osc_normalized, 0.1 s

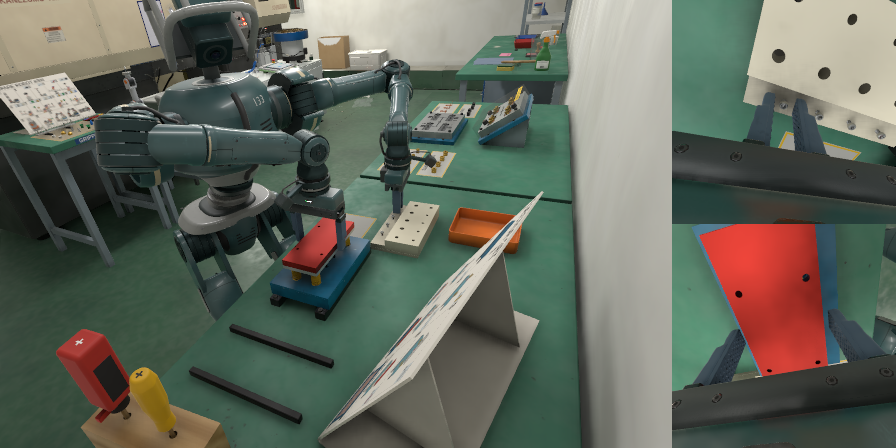R 392 -1 107, -1 -1 -100, -92 -38 1, 92. L 341 312 37, 1 0 -100, 49 -87 0, 21. Base. Camera 963 -400 565, -67 53 -52, 65 75 -9

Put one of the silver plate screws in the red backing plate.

[0.000, 0.000, 0.000, 0.000, 0.000, 0.000, -0.67, 0.000, 0.001, -0.003, 0.000, 0.000, 0.000, 0.89, 0.000, 0.000, 0.000]
